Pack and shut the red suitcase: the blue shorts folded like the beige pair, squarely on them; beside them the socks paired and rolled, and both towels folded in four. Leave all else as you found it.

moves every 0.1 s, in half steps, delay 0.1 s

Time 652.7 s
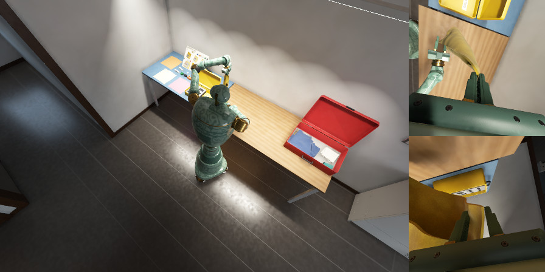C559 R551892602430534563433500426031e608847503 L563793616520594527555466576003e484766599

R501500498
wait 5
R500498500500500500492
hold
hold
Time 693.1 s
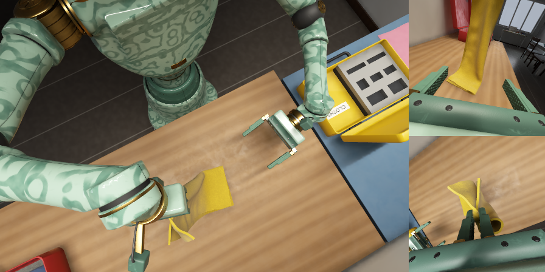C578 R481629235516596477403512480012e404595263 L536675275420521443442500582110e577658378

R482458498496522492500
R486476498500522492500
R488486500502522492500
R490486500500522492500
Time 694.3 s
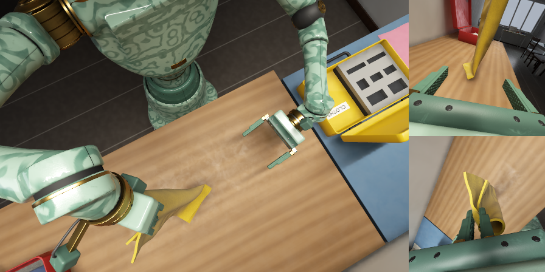C578 R473615234520593469408529528012e395587267 L536675275420521443442500582110e577658378

R486486500502520490500
R486484500502520490500
R488484500500522492500
R488486500500522492500
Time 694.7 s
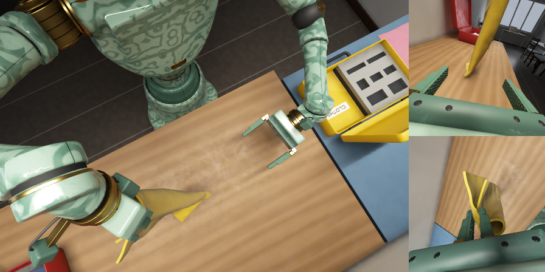C578 R470612233522592467416535542012e392586268 L536675275420521443442500582110e577658378

R488486500500520492500
R488484500502520492500
R486484500502522492500
R488486500500522490500
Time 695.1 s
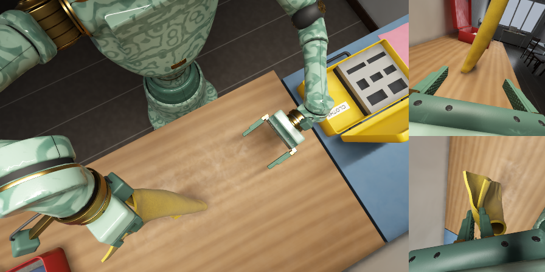C578 R467609233522591464426539555012e390585270 L536675275420521443442500582110e577658378

R488486500500520490500
R486486500502520492500
R486486500502520492500
R488484500500520492500
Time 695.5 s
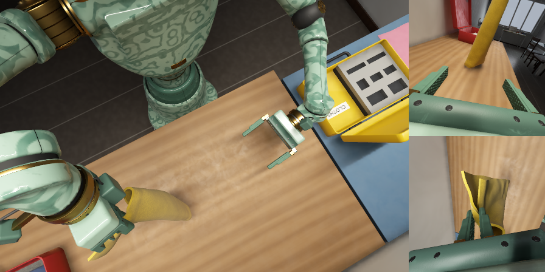C578 R465607233522590462439543566011e387583271 L536675275420521443442500582110e577658378

R488484500500520492500
R488484500500522492500
R488486500500522492500
R488486500500518492500
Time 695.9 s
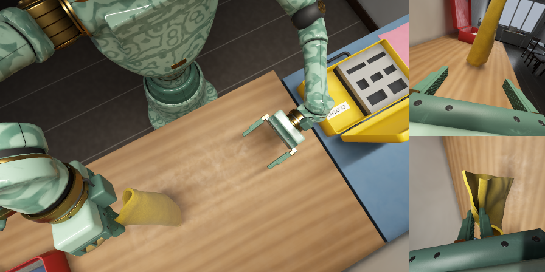C578 R462604232522589459453546575011e385582273 L536675275420521443442500582110e577658378

R492492500500512494500
hold
hold
hold
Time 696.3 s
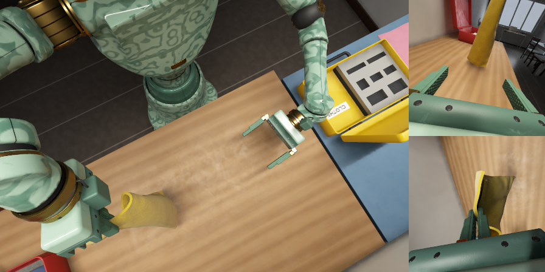C578 R461603232522588458460548578006e384581273 L536675275420521443442500582110e577658378

R498498502
R498498502500500500490
hold
hold
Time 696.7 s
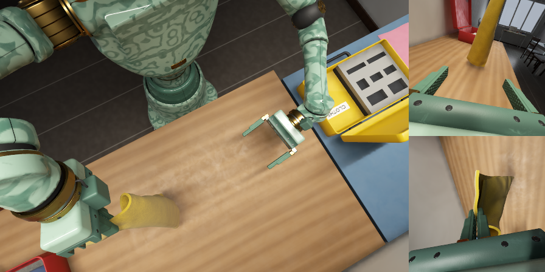C578 R461602232521588458460548578004e384581273 L536675275420521443442500582110e577658378

hold
hold
hold
hold
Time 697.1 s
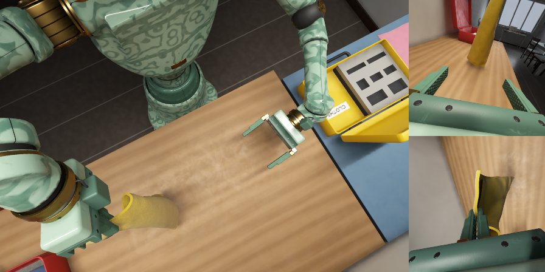C578 R461602232521588458460548578004e384581273 L536675275420521443442500582110e577658378

hold
hold
hold
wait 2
L496494500
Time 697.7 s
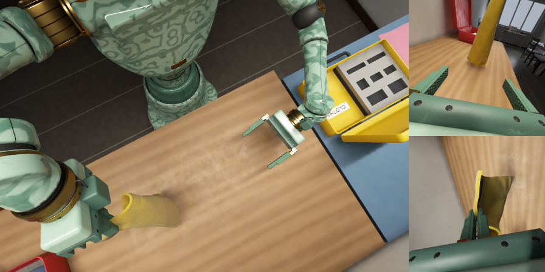C578 R461602232521588458460548578004e384581273 L536675275420521443442500582110e577658378

L478472496498498502500
L462446492496494504496
L454432490496494504500
L452432492496494504495
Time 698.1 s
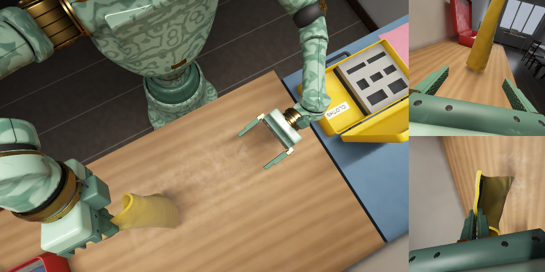C578 R461602232521588458460547578004e384581273 L531668273422519441440500580106e578657378

L452434492496492506500
L452432490496492506500
L452432490496494504500
L452432490496494504496
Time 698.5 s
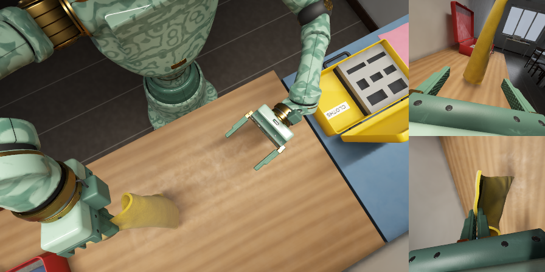C578 R461602232521588458460547578004e384581273 L521654271424515436436500577103e580653376

L452434492496494506500
L452434492496494506496
L450440486496494504500
L448446480498492502497
